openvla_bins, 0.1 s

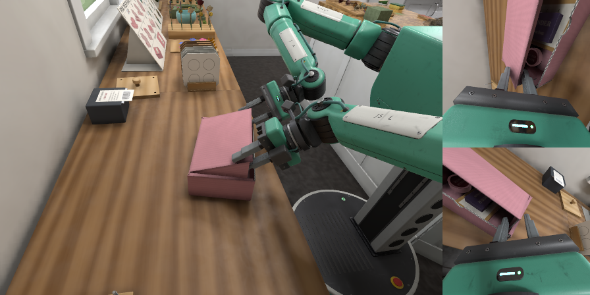R 74 -93 724, -88 41 23, -38 -91 16, 35. L 47 33 559, -81 41 42, 59 63 51, 27. Base. Camera 1310, 5 -74 -67

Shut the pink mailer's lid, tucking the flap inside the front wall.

135 126 125 128 128 128 82 128 128 128 128 128 128 61 128 128 128
